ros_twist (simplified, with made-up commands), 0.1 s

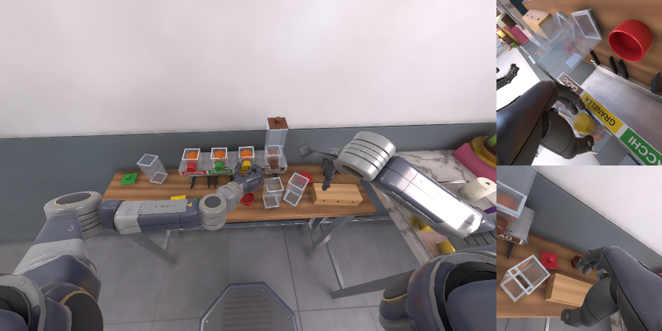R 427 -261 992, 0 -6 -100, 93 -36 2, 68, tips 15 5 125, 24 88 126, 6 89 125, -10 40 66, -22 39 60. L 512 -18 946, 99 4 -10, 0 94 34, 43, tips 15 -18 124, 24 -76 125, 7 -76 125, -10 -41 65, -22 -39 59. Base. Camera 111 -4 1420, 65 -3 -76, -4 -100 0

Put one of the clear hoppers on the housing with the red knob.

right_twist: {linear: {x: 0.078, y: 0.160, z: -0.055}, angular: {x: 0.13, y: -0.04, z: -0.66}}
right_gripper: {position: 0.068}
right_thumb: {thumb_x: 0.000, thumb_y: 0.000, thumb_z: 0.000}
right_index: {index_x: 0.000, index_y: 0.000, index_z: 0.000}
right_middle: {middle_x: 0.000, middle_y: 0.000, middle_z: 0.000}
right_ring: {ring_x: 0.000, ring_y: 0.000, ring_z: 0.000}
right_little: {little_x: 0.000, little_y: 0.000, little_z: 0.000}
left_twist: {linear: {x: -0.002, y: 0.003, z: 0.001}, angular: {x: 0.00, y: 0.00, z: 0.00}}
left_gripper: {position: 0.043}
left_thumb: {thumb_x: 0.000, thumb_y: 0.000, thumb_z: 0.000}
left_index: {index_x: 0.000, index_y: 0.000, index_z: 0.000}
left_middle: {middle_x: 0.000, middle_y: 0.000, middle_z: 0.000}
left_ring: {ring_x: 0.000, ring_y: 0.000, ring_z: 0.000}
left_little: {little_x: 0.000, little_y: 0.000, little_z: 0.000}
cmd_vel: {linear: {x: 0.000, y: 0.000}, angular: {z: 0.00}}
